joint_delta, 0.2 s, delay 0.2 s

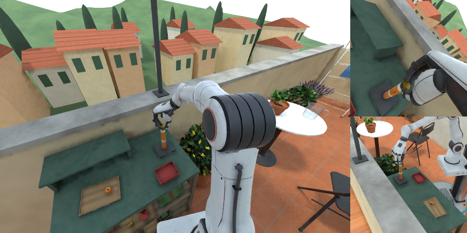R joints 2 14 103 26 54 -90, 639 94 1001, 0 -1 -100, 65 76 -1, 19, tips 21 47 176, 33 89 177, 9 87 177, -15 61 79, -31 59 72. Torso joints 488. Base. Camera 26 140 1566, 77 -15 -62, -20 -98 0

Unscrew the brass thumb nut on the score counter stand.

R516649290355872076485t501511497i499494499m500496499r500500500l501500500 B500500500
